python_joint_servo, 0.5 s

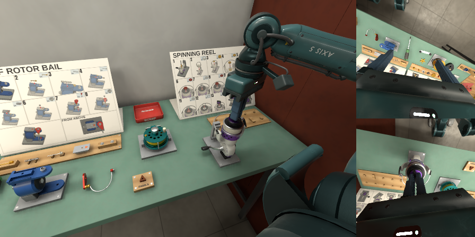R joints 142 81 -121 123 -73 103 -150, 328 -354 186, 0 0 -100, -20 98 0, 6. L joints -9 132 29 91 133 -102 20, 379 366 354, 0 0 -100, 0 100 0, 110. Torso joints 305. Base. Head -29 38. Camera 105 -42 445, 69 -38 -62, -48 -88 0
right.servo_j([2.471, 1.418, -2.120, 2.148, -1.277, 1.793, -2.613])
right.gripper.move(0.006)
left.servo_j([-0.158, 2.301, 0.507, 1.596, 2.316, -1.775, 0.358])
left.gripper.move(0.110)
torso.move(0.305)
base.move(0.000, 0.000, 0.000)
head.move(-0.504, 0.667)

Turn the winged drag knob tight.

right.servo_j([2.426, 1.426, -2.068, 2.154, -1.286, 1.804, -1.689])
right.gripper.move(0.000)
left.servo_j([-0.156, 2.301, 0.507, 1.598, 2.316, -1.775, 0.359])
